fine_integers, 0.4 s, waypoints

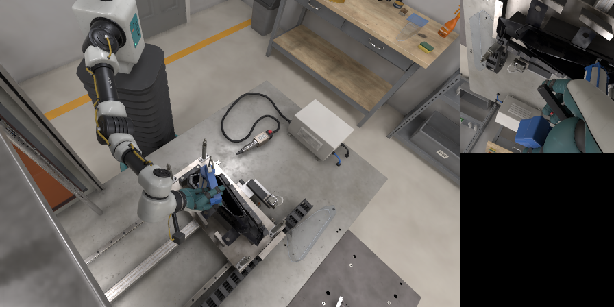R 518 -623 443, 82 57 4, 3 3 -100, 70, tips 10 23 126, 26 125 114, 4 90 125, -12 84 123, -24 90 108. Base. Camera 496 -915 1182, 4 51 -86, 99 12 11
51808,-62299,44258,-13922,7389,-7596,6980,1042,2256,12616,2580,12504,11431,444,8969,12461,-1229,8405,12343,-2407,9040,10836,0,0,0

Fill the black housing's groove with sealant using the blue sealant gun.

51726,-62236,44388,-13850,7523,-7470,4138,915,3385,12450,2426,10303,12469,339,7577,12700,-1238,7110,12217,-2361,7724,11124,1,-12,2
